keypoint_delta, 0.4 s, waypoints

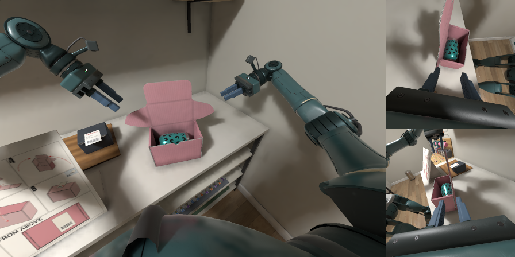R 136 253 501, -89 40 -23, -24 1 97, 27. L -249 213 370, 54 83 11, 24 -2 -97, 49. Base. Head -15 41. Camera 1320, 0 66 75, 100 0 0

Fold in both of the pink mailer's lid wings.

R441545491501498496499499508 L516554549500499505502499493 B500500500
